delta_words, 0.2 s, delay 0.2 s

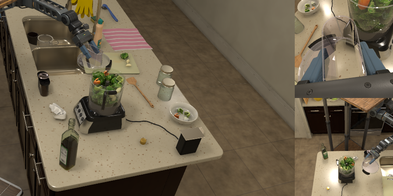R -74 1072 1673, 67 61 -42, -53 0 -84, 60. Camera 1355, 13 61 78, 98 -21 0

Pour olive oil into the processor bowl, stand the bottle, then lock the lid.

R right 5 up 98 near 6 ccw 9 tipleft 2 close 10
